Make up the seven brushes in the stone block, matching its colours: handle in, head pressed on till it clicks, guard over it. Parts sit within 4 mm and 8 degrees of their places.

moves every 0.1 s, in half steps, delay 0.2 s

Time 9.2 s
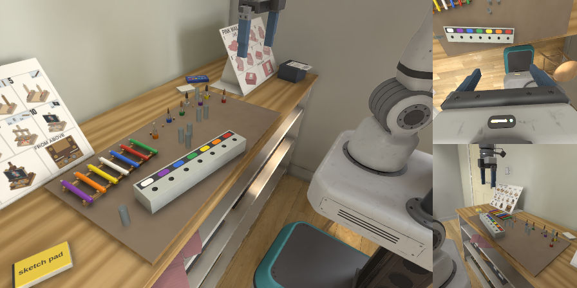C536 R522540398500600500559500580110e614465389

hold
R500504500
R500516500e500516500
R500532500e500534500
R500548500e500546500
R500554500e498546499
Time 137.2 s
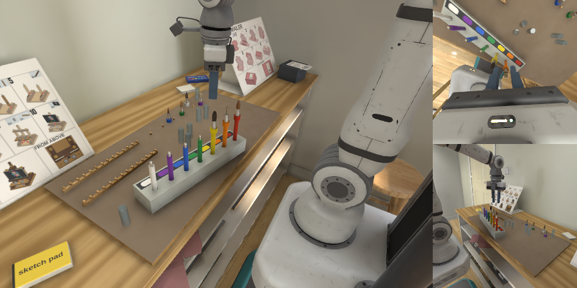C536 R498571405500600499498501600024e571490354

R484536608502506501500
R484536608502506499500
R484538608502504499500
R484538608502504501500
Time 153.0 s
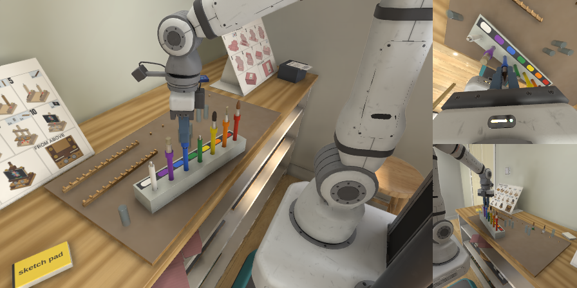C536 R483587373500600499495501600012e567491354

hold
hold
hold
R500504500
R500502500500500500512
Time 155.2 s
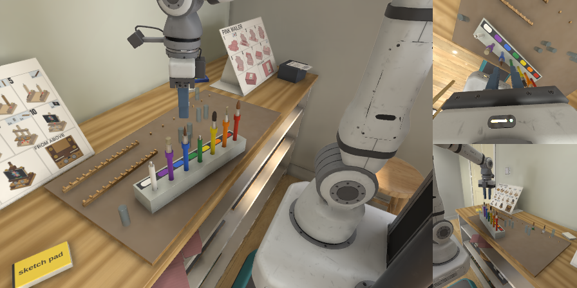C536 R482570379499600500490500600024e570490353

R485532606500490500500
R485534606502490501500
R485534606502490501500
R483534605502490501500
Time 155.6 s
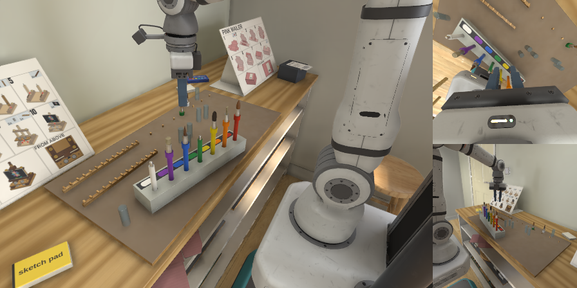C536 R479575400500600499484501599024e560491359

R482534607502490501500
R485532606502490501500
R485532606502490501500
R485532606500490500500
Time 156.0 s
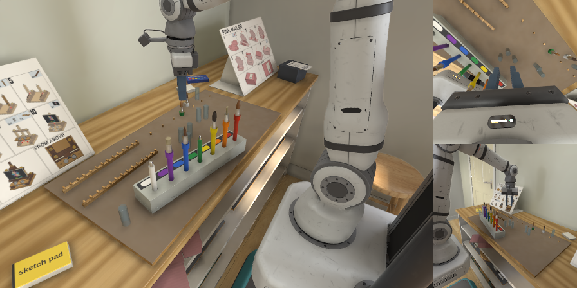C536 R476582421500600500477500597024e549495369

R483534605500490500500
R483534605502490501500
R485534606502490501500
R485534604502490501500
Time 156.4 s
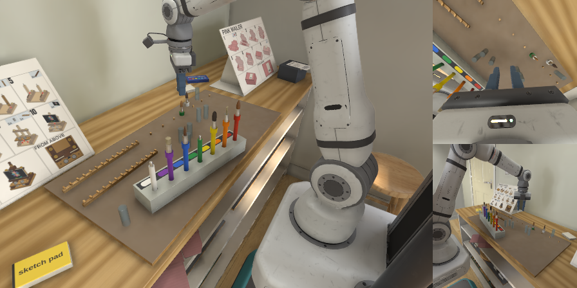C536 R473588442500600499470501595024e539501383

R486542594502490501500
R487550575502490501500
R493552546502492501500
R497548518
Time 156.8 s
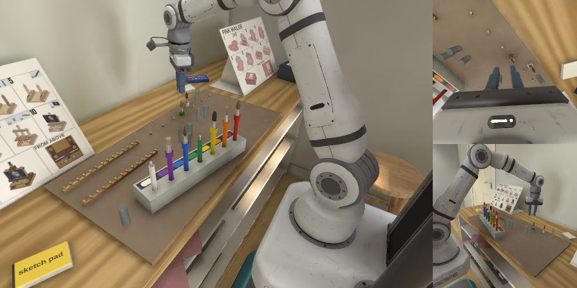C536 R470597461500600500463500593024e531510396

R501530502500498500500
R501512498
hold
hold
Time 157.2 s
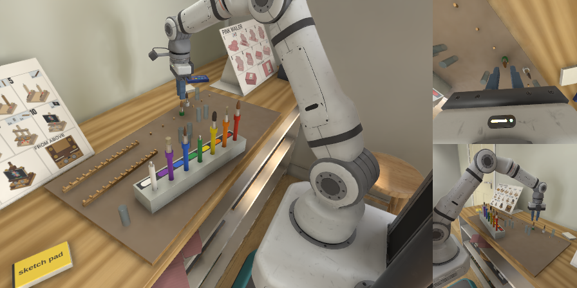C536 R470603463500600500461500592024e529513399

hold
hold
R500526500
R500550500
R500566500
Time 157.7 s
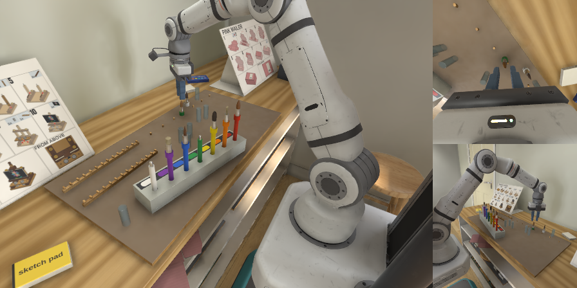C536 R470605463500600500461500592024e529513399

R500558500
R502540501
R500522500500500500485
R500506500
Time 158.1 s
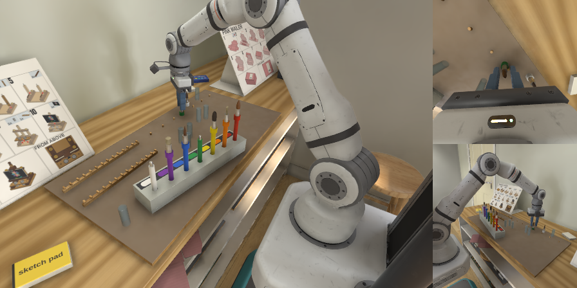C536 R470616463500600499461501592024e527516402

R500504500
hold
hold
hold
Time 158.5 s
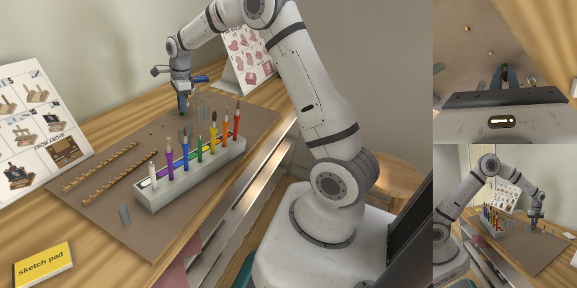C536 R470617463500600500461500592012e526516402

R500502500500500500497
R500502500500500500497
R500502500500500500497
R500502500500500500497
R500502500500500500497
R501498498500500500497
R502478494500500500497
R504454485500502500497
R511436460500504500497
R520436431500504500504
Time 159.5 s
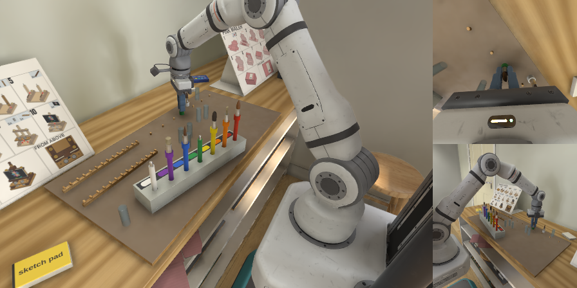C536 R470613462500600500462500592012e528514400

R525442411500506500500
R527448406500506500500
R527454404498506499500
R526456399498506499500
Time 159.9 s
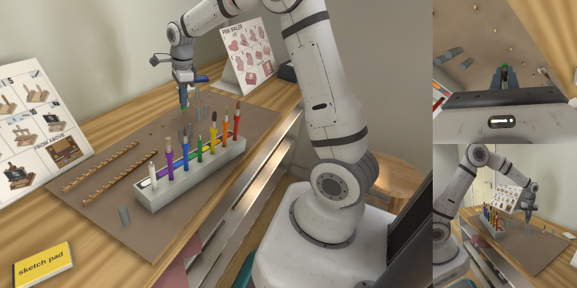C536 R474602446499600500465499594012e536504387

R526456399498506499500
R526456399500506500500
R528458400500506500500
R528458400498506499500
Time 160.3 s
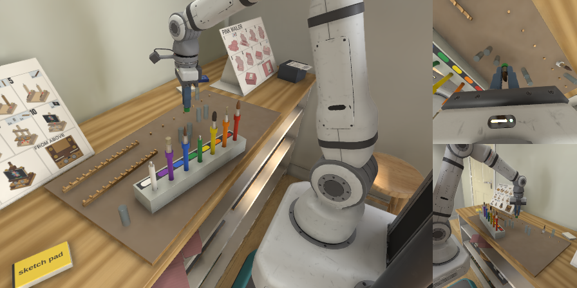C536 R480593427499600500469499595012e547496373

R528458402498506499500
R526460401498506499500
R526460399
R526462399498504499500
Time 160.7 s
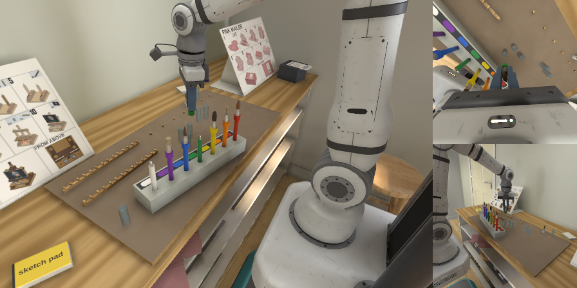C536 R485585407499600500473499596012e559492361

R526466401498506499500
R524474407498506499500
R519492433498504499500
R511510460
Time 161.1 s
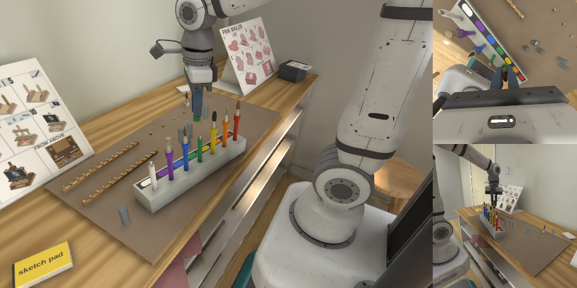C536 R490578387499600500476500597012e573490353

R502514484498502499500
R500506494
hold
hold
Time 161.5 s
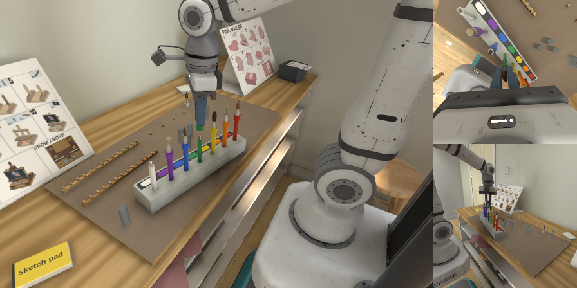C536 R492579382500600499478501597012e575490352

hold
R500516500
R500532500
R500536500
R499528502
R500518500
